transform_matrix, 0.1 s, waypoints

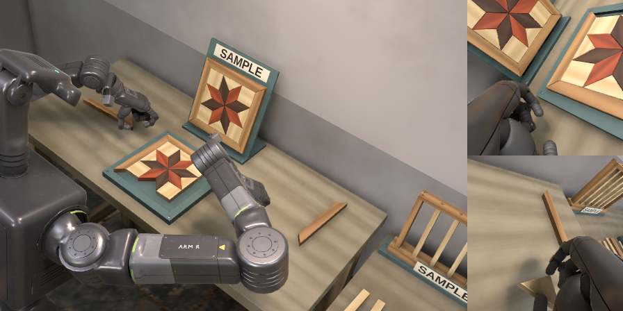R 485 -297 56, 0 0 -100, 70 -72 0, 17, tips 17 24 107, 17 68 108, 6 45 63, -10 43 56, -22 42 51. L 521 134 48, -2 -3 -100, -84 55 0, 21, tips 17 -21 107, 17 -72 108, 7 -43 74, -10 -40 66, -21 -39 60. Base. Camera -311 -770 1074, 62 41 -67, 63 -77 10
right matrix: 0.718 0.696 0.000 0.485 0.696 -0.718 -0.001 -0.297 -0.001 0.001 -1.000 0.056; gripper: 0.017; thumb: 0.017 0.024 0.107; index: 0.017 0.068 0.108; middle: 0.006 0.045 0.063; ring: -0.010 0.043 0.056; little: -0.022 0.042 0.051
left matrix: -0.547 -0.837 -0.017 0.521 -0.837 0.547 -0.029 0.134 0.034 -0.002 -0.999 0.048; gripper: 0.021; thumb: 0.017 -0.021 0.107; index: 0.017 -0.072 0.108; middle: 0.007 -0.043 0.074; ring: -0.010 -0.040 0.066; little: -0.021 -0.039 0.060
base: 0.000 0.000 0.000

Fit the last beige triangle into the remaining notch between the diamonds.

right matrix: 0.472 0.882 0.003 0.456 0.882 -0.472 0.000 -0.193 0.002 0.003 -1.000 0.057; gripper: 0.002; thumb: 0.018 0.031 0.104; index: 0.019 0.059 0.105; ring: -0.010 0.044 0.056
left matrix: -0.267 -0.964 -0.010 0.534 -0.963 0.267 -0.028 0.205 0.030 0.002 -1.000 0.048; gripper: 0.022; thumb: 0.017 -0.022 0.107; ring: -0.010 -0.040 0.065; little: -0.022 -0.039 0.059
